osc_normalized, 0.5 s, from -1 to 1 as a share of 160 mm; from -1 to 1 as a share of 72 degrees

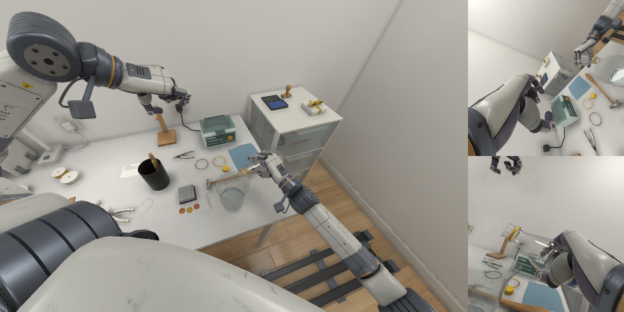R 502 112 160, 28 84 -46, 43 32 85, 24, tips 15 13 123, 21 60 128, 4 43 123, -12 51 120, -28 65 109. L 399 328 397, 40 12 -91, -63 76 -18, 27, tips 16 -18 107, 16 -77 108, 6 -44 74, -10 -40 66, -21 -39 60. Base. Camera 122 30 633, 60 25 -76, 39 -92 0

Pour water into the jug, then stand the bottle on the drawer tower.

[0.002, -0.003, 0.009, 0.000, 0.000, 0.000, 0.81, 0.000, 0.000, 0.000, 0.000, 0.000, 0.000, 0.000, 0.000, 0.000, 0.000, 0.000, 0.000, 0.000, 0.000, 0.000, 0.000, 0.000, 0.000, 0.000, 0.000, 0.000, 0.43, 0.000, 0.000, 0.000, 0.000, 0.000, 0.000, 0.000, 0.000, 0.000, 0.000, 0.000, 0.000, 0.000, 0.000, 0.000, 0.000, 0.000, 0.000]
